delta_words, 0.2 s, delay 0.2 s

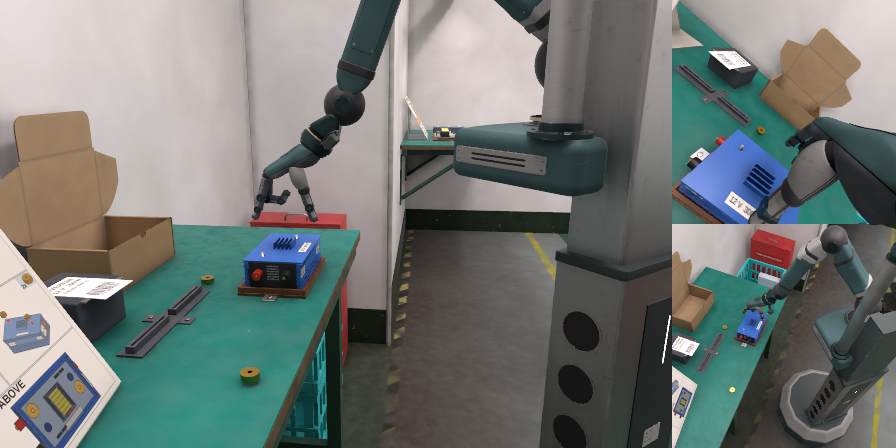R -104 247 1003, -2 100 -5, -98 -1 18, 70, tips 15 -11 123, 16 103 125, 6 44 79. Base. Camera 376, 0 26 97, 100 1 0

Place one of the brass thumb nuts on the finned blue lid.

R left 18 near 3 ccw 1 close 14t499511501i499487500m500499496 B500500500
